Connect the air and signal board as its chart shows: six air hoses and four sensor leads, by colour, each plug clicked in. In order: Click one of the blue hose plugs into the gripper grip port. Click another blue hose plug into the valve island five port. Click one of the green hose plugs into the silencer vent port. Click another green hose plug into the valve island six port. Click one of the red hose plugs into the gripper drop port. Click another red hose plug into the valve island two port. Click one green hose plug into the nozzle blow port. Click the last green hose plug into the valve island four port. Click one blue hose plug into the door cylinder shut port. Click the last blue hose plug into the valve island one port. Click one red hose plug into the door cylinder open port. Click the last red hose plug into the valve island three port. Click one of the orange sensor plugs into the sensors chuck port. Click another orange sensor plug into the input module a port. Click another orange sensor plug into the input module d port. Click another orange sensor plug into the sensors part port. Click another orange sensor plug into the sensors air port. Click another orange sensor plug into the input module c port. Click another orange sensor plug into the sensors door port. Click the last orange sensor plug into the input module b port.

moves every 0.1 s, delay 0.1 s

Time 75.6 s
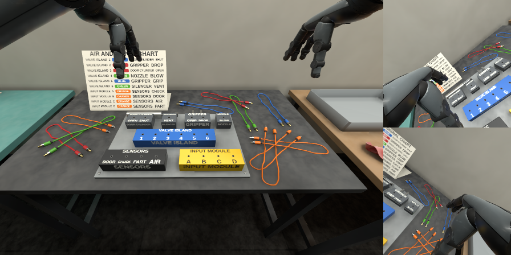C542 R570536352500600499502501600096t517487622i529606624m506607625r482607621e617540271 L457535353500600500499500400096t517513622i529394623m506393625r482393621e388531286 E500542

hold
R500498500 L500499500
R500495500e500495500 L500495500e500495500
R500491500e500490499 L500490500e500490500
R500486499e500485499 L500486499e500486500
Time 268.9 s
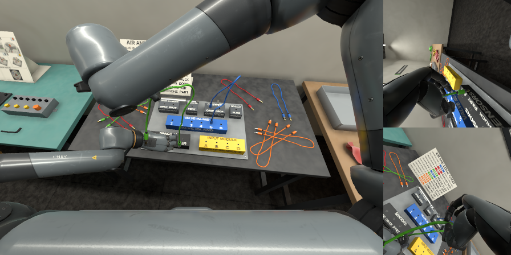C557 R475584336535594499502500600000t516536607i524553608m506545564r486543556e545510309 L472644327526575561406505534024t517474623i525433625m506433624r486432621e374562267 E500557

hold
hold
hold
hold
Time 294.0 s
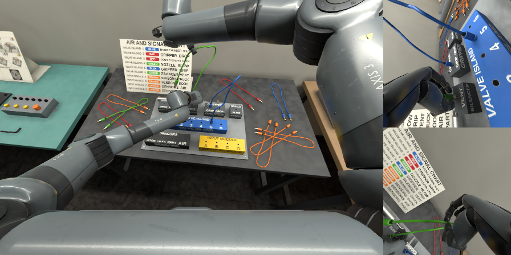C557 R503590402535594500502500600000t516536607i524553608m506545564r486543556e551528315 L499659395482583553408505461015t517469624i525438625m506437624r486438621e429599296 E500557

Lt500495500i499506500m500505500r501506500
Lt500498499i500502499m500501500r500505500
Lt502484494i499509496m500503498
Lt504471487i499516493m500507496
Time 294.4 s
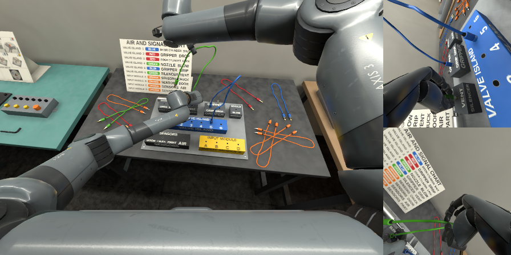C557 R502590402535594500502500600000t516536607i524553608m506545564r486543556e551528316 L499659395482583553408506461009t517468624i524442626m506441625r487445621e429599296 E500557

Lt505462481i498522490m500511495r500501500
Lt505465482
Li498523489m500512494r500501500
hold
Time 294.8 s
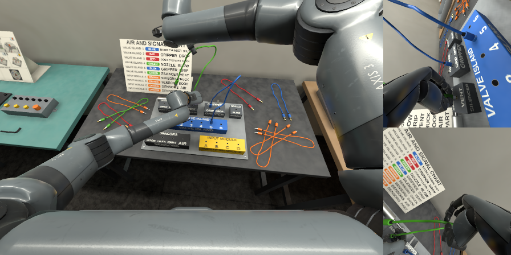C557 R503590402535594500502500600000t516536607i524553608m506545564r486543556e551528316 L499659395482583553408505461005t516463623i524442625m506440625r487447621e429599296 E500557

Lt506467483
hold
hold
hold
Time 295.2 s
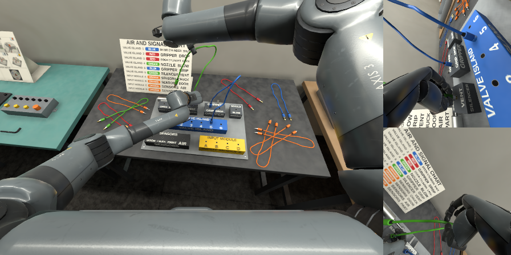C557 R503590402535594500502500600000t516536607i524553608m506545564r486543556e551528316 L499659395483583553408505461005t516463623i524442625m506440625r487447621e429599296 E500557

hold
L500499500
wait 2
Lt504481494i499511496m500514493r499493500
Lt504478492i499512495m500514492
Lr499493499
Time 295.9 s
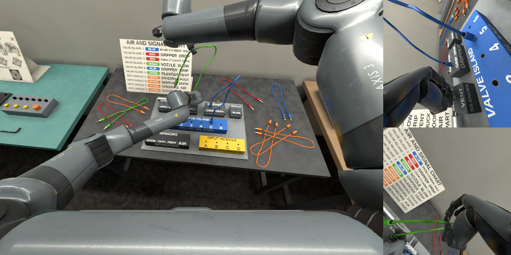C557 R503590402535594500502500600000t516536607i524553608m506545564r486543556e551528315 L499659395483583553408505461006t516464623i524442625m506440625r487446621e429599296 E500557

Li499511495m500513493r499492500
Lt503478492m500512494r499491500
Lr499490501
Lr499489501
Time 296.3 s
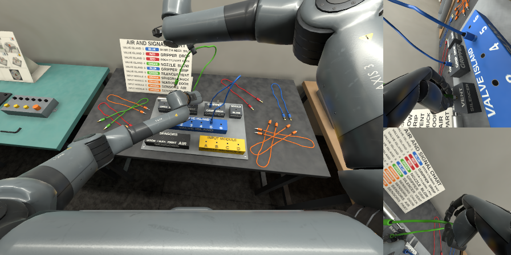C557 R503590402535594500502500600000t516536607i524553608m506545564r486543556e551528315 L499659395482583553408505461006t516465624i524442624m506442624r486436621e429599296 E500557

hold
hold
L499502498500502497500
L497504497499502494500
